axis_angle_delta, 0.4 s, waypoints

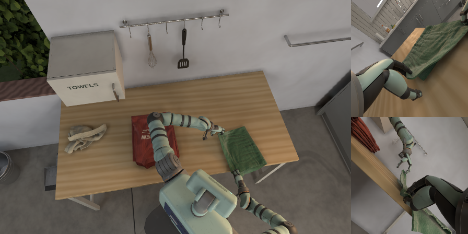R 410 39 803, 35 61 -71, 35 62 71, 0, tips 14 37 101, 18 49 103, 3 49 102. L 480 290 873, 7 -4 -100, -87 49 -9, 46, tips 13 -10 105, 18 -69 106, 3 -69 105. Base. Camera -133 -39 2335, 29 36 -89, 78 -62 0

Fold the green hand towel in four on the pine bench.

right position: 0.0 0.1 0.1; thumb: 0.3 1.9 -1.0; index: -0.1 -1.7 -0.7; middle: 0.0 -0.6 -0.2
left position: 0.0 0.0 0.0; gripper: 4.6; thumb: 0.0 0.0 0.0; index: 0.0 0.0 0.0; middle: 0.0 0.0 0.0
base: 0.0 0.0 0.0
